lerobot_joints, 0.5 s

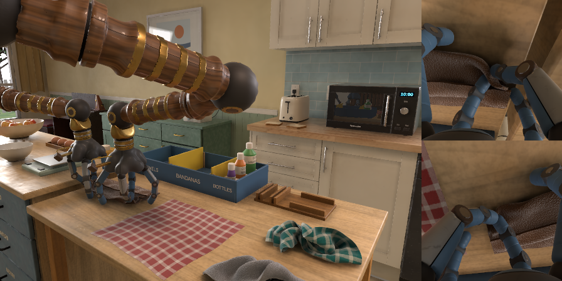R joints 25 75 -110 115 64 -77 58, 503 30 22, 5 3 -100, 78 62 6, 0, tips 0 0 171, 85 0 179, 0 14 177, -69 0 179. L joints 68 71 -114 127 58 -79 27, 504 250 20, 7 -5 -100, -79 60 -9, 4, tips 0 10 177, 85 0 179, 0 -14 177, -59 0 179. Torso joints 413. Base. Camera -69 -758 437, 77 60 -23, 62 -79 0
{"right_j1.pos": 24.6, "right_j2.pos": 75.0, "right_j3.pos": -110.2, "right_j4.pos": 115.4, "right_j5.pos": 64.0, "right_j6.pos": -77.4, "right_j7.pos": 57.7, "right_grip.pos": 0, "right_thumb_x.pos": 0.0, "right_thumb_y.pos": 0.3, "right_thumb_z.pos": 171.2, "right_index_x.pos": 84.7, "right_index_y.pos": -0.3, "right_index_z.pos": 178.9, "right_middle_x.pos": -0.3, "right_middle_y.pos": 14.0, "right_middle_z.pos": 176.6, "right_ring_x.pos": -69.2, "right_ring_y.pos": 0.1, "right_ring_z.pos": 179.0, "left_j1.pos": 68.3, "left_j2.pos": 71.2, "left_j3.pos": -113.8, "left_j4.pos": 126.7, "left_j5.pos": 58.2, "left_j6.pos": -79.1, "left_j7.pos": 27.2, "left_grip.pos": 2, "left_thumb_x.pos": 0.0, "left_thumb_y.pos": 10.1, "left_thumb_z.pos": 176.8, "left_index_x.pos": 84.5, "left_index_y.pos": 0.0, "left_index_z.pos": 179.1, "left_middle_x.pos": -0.3, "left_middle_y.pos": -13.8, "left_middle_z.pos": 176.6, "left_ring_x.pos": -58.8, "left_ring_y.pos": -0.4, "left_ring_z.pos": 178.9, "t1.pos": 412.8, "forward.pos": 0.0, "left.pos": 0.0, "turn_left.pos": 0.0}

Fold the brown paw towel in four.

{"right_j1.pos": 25.8, "right_j2.pos": 75.1, "right_j3.pos": -111.5, "right_j4.pos": 117.7, "right_j5.pos": 63.1, "right_j6.pos": -77.3, "right_j7.pos": 59.2, "right_grip.pos": 0, "right_thumb_x.pos": 0.0, "right_thumb_y.pos": 8.0, "right_thumb_z.pos": 165.3, "right_index_x.pos": 85.1, "right_index_y.pos": -0.3, "right_index_z.pos": 178.8, "right_middle_x.pos": -0.3, "right_middle_y.pos": 0.9, "right_middle_z.pos": 168.6, "right_ring_x.pos": -70.2, "right_ring_y.pos": 0.1, "right_ring_z.pos": 178.9, "left_j1.pos": 68.3, "left_j2.pos": 71.1, "left_j3.pos": -113.9, "left_j4.pos": 126.5, "left_j5.pos": 58.1, "left_j6.pos": -79.0, "left_j7.pos": 27.2, "left_grip.pos": 0, "left_thumb_x.pos": 0.0, "left_thumb_y.pos": 2.5, "left_thumb_z.pos": 173.0, "left_index_x.pos": 84.9, "left_index_y.pos": 0.0, "left_index_z.pos": 179.0, "left_middle_x.pos": -0.4, "left_middle_y.pos": -0.9, "left_middle_z.pos": 169.1, "left_ring_x.pos": -60.8, "left_ring_y.pos": 0.2, "left_ring_z.pos": 178.4, "t1.pos": 413.4, "forward.pos": 0.0, "left.pos": -0.1, "turn_left.pos": 0.0}
